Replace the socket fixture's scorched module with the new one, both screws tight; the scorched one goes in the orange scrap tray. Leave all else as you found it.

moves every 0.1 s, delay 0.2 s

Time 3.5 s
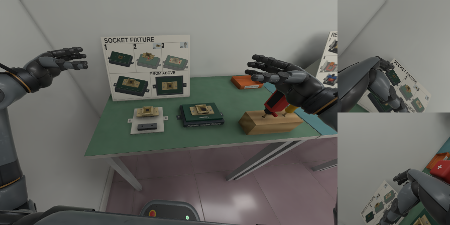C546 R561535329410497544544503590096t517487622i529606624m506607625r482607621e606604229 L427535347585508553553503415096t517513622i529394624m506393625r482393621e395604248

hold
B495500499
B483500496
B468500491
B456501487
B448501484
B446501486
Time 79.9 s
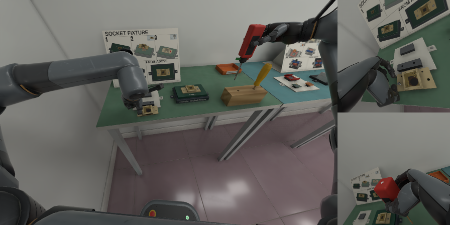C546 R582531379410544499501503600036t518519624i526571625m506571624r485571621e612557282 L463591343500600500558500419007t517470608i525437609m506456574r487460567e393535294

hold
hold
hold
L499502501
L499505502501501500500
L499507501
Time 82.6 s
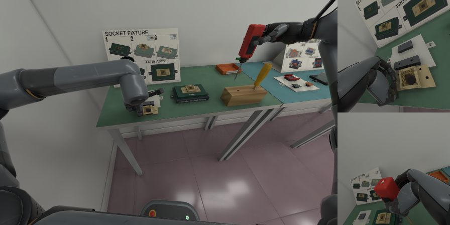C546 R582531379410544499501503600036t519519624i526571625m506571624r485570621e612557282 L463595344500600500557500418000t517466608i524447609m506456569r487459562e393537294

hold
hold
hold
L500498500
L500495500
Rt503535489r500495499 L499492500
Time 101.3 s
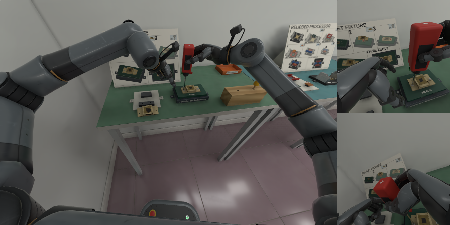C545 R522547378409541502501496600036t519519624i526571625m506571624r485571621e607567285 L503566371549587512523500403047t517497624i527411625m506456575r487460567e404540305

hold
hold
hold
R499510502
hold
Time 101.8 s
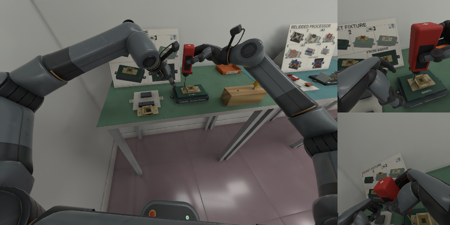C545 R522547378409541502501496600036t519519624i526571625m506571624r485571621e607567285 L503566371549587512523500403047t517497624i527411625m506456575r487460567e404540305

R500510501t501535489r499496499
hold
hold
hold
hold
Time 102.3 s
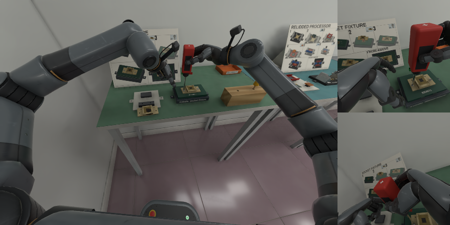C545 R522547378409541502500496600036t518519624i526571625m506571624r485571621e608568285 L503566371549587512523500403047t517497624i527411625m506456575r487460567e404540305

hold
hold
hold
Rt503532490i498478493m500487495r500494498
R503509502
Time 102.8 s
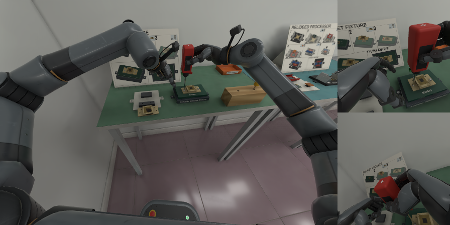C545 R522547378409541500499496600036t517521623i526572625m506573625r485574621e607568285 L503566371549586512523500403047t517497624i527411625m506456575r487460567e405540305

R503505502
R502501502
R501499503499500499500
R502498503500497499500
R502497502500496500500
R501496501500496500500t505533490r499495499
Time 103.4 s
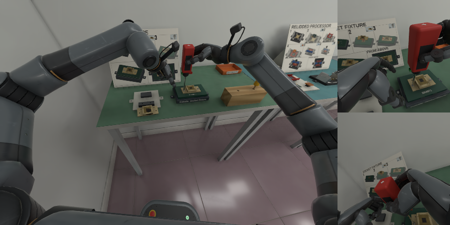C546 R521547378409542499497498600036t517520623i526572625m506573625r485574621e606567285 L503566371549587512523500403047t517497624i527411625m506456575r487460567e404540304

R500495501501497500500
R500494500501497500500
R500496499500497500500
R500496500500499500500
R500493500500503500500
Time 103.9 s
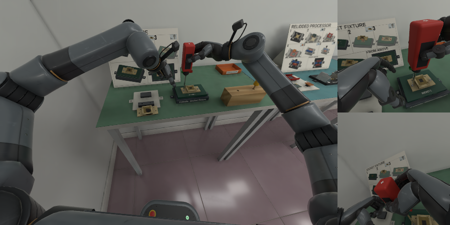C546 R522545378410542491489498599036t518519624i526571625m506572624r485572621e604567288 L502566371549587512523500403047t517497624i527411625m506456575r487460567e404540304

R501490498501506500500
R506490498501508500500
R513492499500509500500
R527495503
R537498506
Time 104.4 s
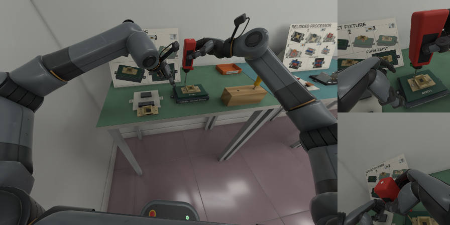C546 R523542378409542497496497600036t518519624i526571625m506572624r485572621e606565287 L503566371549587511523500403047t517497624i527411625m506456575r487460567e404540304

R536500507 L500500500
R529501505500500500500
R517504502
R508507500
R502505500
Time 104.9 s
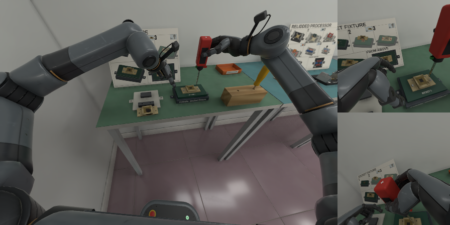C546 R539541381409542502500497600036t518519624i526571625m506572624r485572621e609565282 L502567371549587511523500403047t517497624i527411625m506456575r487460567e404540304

hold
hold
hold
hold
R500501498
R500504497t505534489r499496500
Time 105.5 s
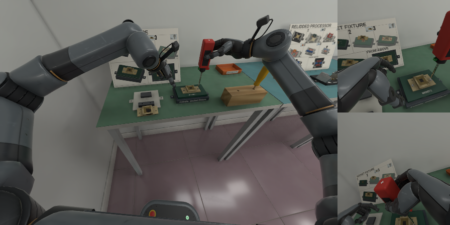C546 R541543381409542502501497600036t518519624i526571625m506572624r485572621e610566282 L502566371549587512523500403047t517497624i527411625m506456575r487460567e404540304

R500505497
R499505498
R499506499r499496499
R500508499
R500510500
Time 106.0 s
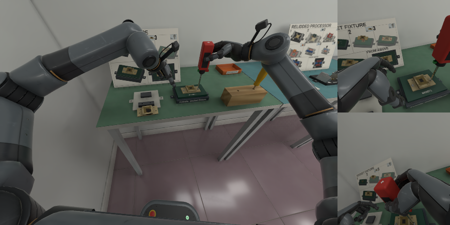C546 R541545381409542502501497600036t519519624i526571625m506572624r485572621e610567281 L502566371549587512523500403047t517497624i527411625m506456575r487460567e404540304

R500512501
hold
R500512502
R500512502497500499500
R500512501
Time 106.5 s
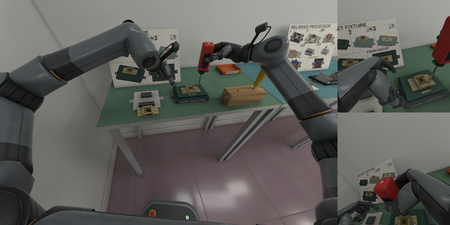C545 R541546381409541503501495600036t519519624i526571625m506572624r485572621e611569281 L502566371549587512523500403047t517497624i527411625m506456575r487460567e404540305

hold
Rt501535489m500489497r499497500
R500512502
hold
hold
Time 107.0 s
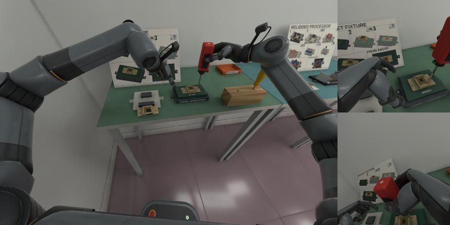C545 R541546381409541503501495600036t519519624i526571625m506572624r485572621e611569281 L502566371549587512523500403047t517497624i527411625m506456575r487460567e404540305

hold
hold
R500512502r500495499
hold
R499512502
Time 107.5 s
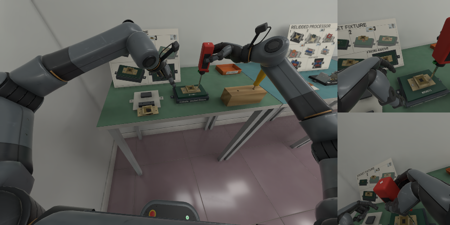C545 R542546381409541503501495600036t519519624i526571625m506572624r485572621e611569281 L502566371549587512523500403047t517497624i527411625m506456575r487460567e404540305

hold
hold
hold
hold
R500512502
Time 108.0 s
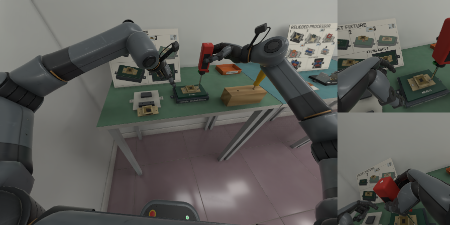C545 R541546381409541502501496600036t520519624i526571625m506571624r485571621e611569281 L502566371549587512523500403047t517497624i527411625m506456575r487460567e404540305

hold
hold
hold
hold
R500512502
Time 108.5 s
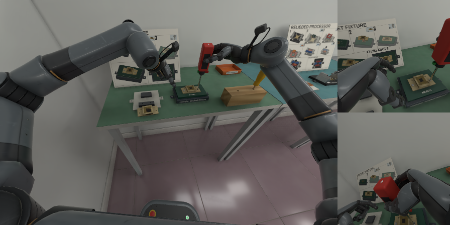C545 R541547381409541502501496600036t520519624i526571625m506571624r485571621e611569281 L502566371549586512523500403047t517497624i527411625m506456575r487460567e404540305

hold
hold
Rt500535489r500497500
hold
hold
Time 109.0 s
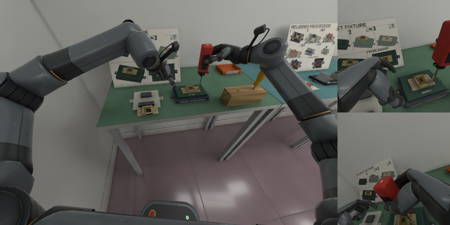C545 R541548381409541502501497600036t520519624i526571625m506571624r485570621e610569280 L502566371549587512523500403047t517497624i527411625m506456575r487460567e404540305

hold
Rt499535489r500496499
hold
hold
hold
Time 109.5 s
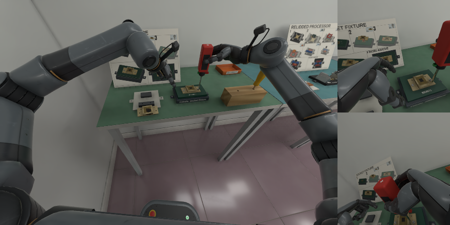C545 R541548380409541502501497600036t520519624i526571625m506571624r485570621e611569280 L502566371549587512523500403047t517497624i527411625m506456575r487460567e404540305

hold
hold
hold
R500509502t498535489r500497499
hold
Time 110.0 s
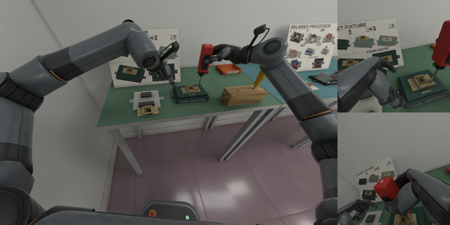C545 R541548380409541502501497600036t520519624i526571625m506571624r485570621e611569280 L502566371549587512523500403047t517497624i527411625m506456575r487460567e404540305

hold
hold
hold
hold
hold
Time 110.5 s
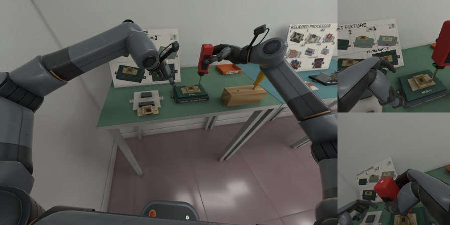C545 R541548381409541502501497600036t520519624i526571625m506571624r485570621e611569280 L502566371549587512523500403047t517497624i527411625m506456575r487460567e404540305

hold
hold
Rt498535489
hold
hold
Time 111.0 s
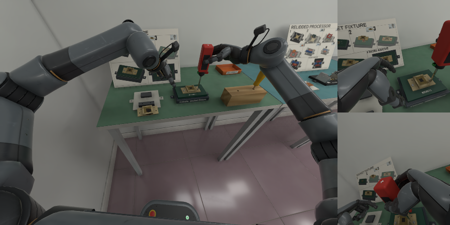C545 R541548381409541502501497600036t519519624i526571625m506571624r485571621e611569280 L502566371549587512523500403047t517497624i527411625m506456575r487460567e404540305

hold
hold
hold
hold
hold
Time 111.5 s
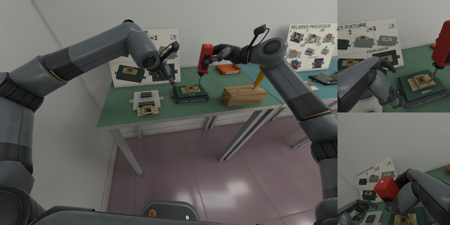C545 R541548381409541502501497600036t519519624i526571625m506571624r485571621e611569280 L502566371549587512523500403047t517497624i527411625m506456575r487460567e404540305

hold
hold
hold
hold
hold
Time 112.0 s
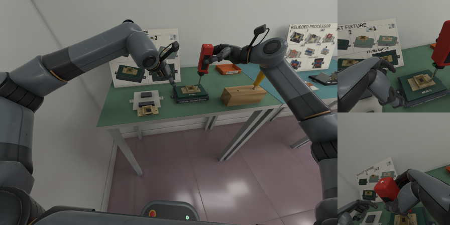C545 R541548381409541502501497600036t519519624i526571625m506571624r485571621e611569280 L502566371549587512523500403047t517497624i527411625m506456575r487460567e404540305

hold
Rt497535489
hold
hold
hold
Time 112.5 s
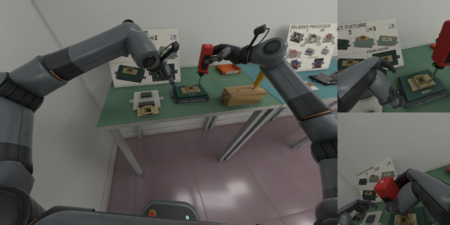C545 R541548381409541502501497600036t519519624i526571625m506571624r485571621e611569280 L502566371549587512523500403047t517497624i527411625m506456575r487460567e404540305

hold
hold
hold
R501505502
R501500502
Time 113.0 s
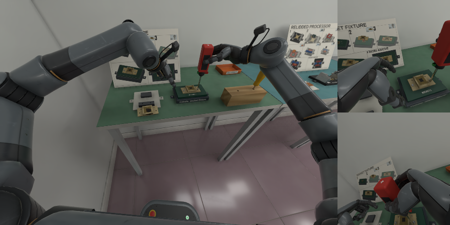C545 R541548381409541502501497600036t518519624i526571625m506571624r485571621e611569281 L502566371549587512523500403047t517497624i527411625m506456575r487460567e404540305

R500499502500498499500
R500498502501495499500
R500497502501494500500
R500496501501495500500
R500495501501495500500
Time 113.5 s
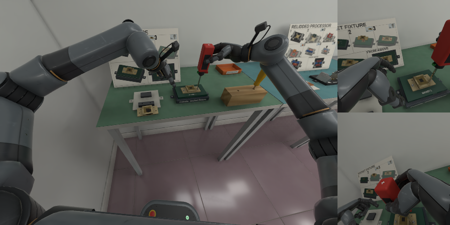C546 R541547380409542497496498600036t516519624i526571624m506571625r485572621e609568282 L502566371549587512523500403047t517497624i527411625m506456575r487460567e404540304

R500496500501496500500t505535489i499482494r500494499
R500496500501497500500
R500494499t507536489r500494499
R500491499500502500500
R500488498500506500500
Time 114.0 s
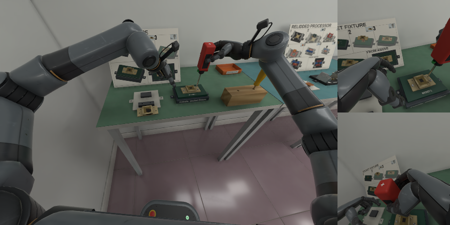C546 R541545381410542490488497599036t513518624i526570624m506572625r485574621e607568285 L502566371549587512523500403047t517497624i527411625m506456575r487460567e404540304

R501482496500509500500t507536489r500494499
R504479495500511500500
R509483493499514500500
R515491490499517500500
R518495488500518500500
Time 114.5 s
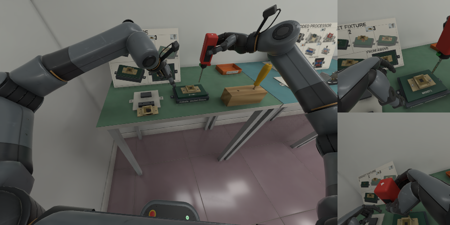C546 R542537380409542504503497600036t515518624i526570624m506571625r485573621e610563282 L502566371549587511523500403047t517497624i527411625m506456575r487460567e404540304

R518496487500518501500t506536488r500495499
R517497487499518501500
R516497488499517500500
R516497488499517500500
R517497488500518501500
